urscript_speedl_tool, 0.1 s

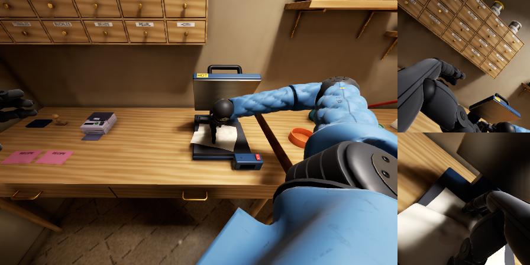R 73 436 515, 0 100 2, 6 -2 100, 96, tips 17 -13 122, 29 103 125, 6 108 124, -18 102 122. L -321 134 189, 90 15 41, 38 18 -91, 96, tips 17 13 122, 29 -106 124, 6 -107 125, -18 -107 121. Camera 501, 0 65 76, 100 0 0

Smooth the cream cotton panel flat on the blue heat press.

speedl(in_tool([0.000, 0.000, 0.000, 0.00, 0.00, 0.00]), a=5) # right
rq_move(20) # right
set_thumb([-0.001, 0.084, 0.021]) # right
set_index([0.000, -0.050, 0.010]) # right
set_middle([0.000, -0.038, 0.002]) # right
set_ring([0.004, -0.037, -0.008]) # right
speedl(in_tool([0.000, 0.002, -0.004, 0.00, 0.00, 0.00]), a=5) # left
rq_move(0) # left
set_thumb([0.000, 0.000, 0.000]) # left
set_index([0.000, 0.000, 0.000]) # left
set_middle([0.000, 0.000, 0.000]) # left
set_ring([0.000, 0.000, 0.000]) # left
